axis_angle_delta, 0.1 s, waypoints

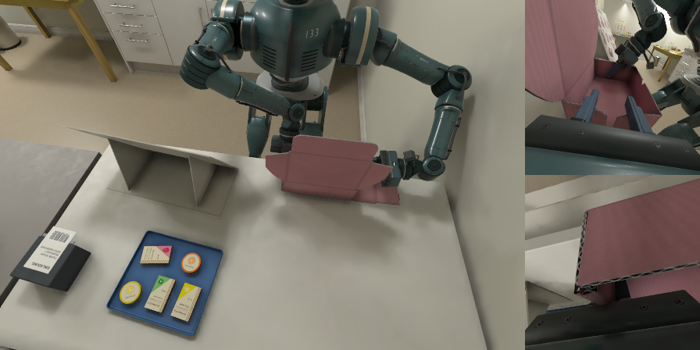R 405 33 25, 55 0 -84, 0 100 0, 9. L 394 257 82, 0 -98 -19, -100 1 -5, 47. Base. Camera 891 44 738, -54 -10 -83, -16 99 -1

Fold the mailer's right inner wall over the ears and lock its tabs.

right position: -0.1 -0.2 -0.3; rotation: -0.68 -0.66 0.32 0.8; gripper: 0.0
left position: 0.0 1.4 1.8; rotation: 0.86 0.22 -0.46 0.3; gripper: 0.7
base: 0.0 0.0 0.0
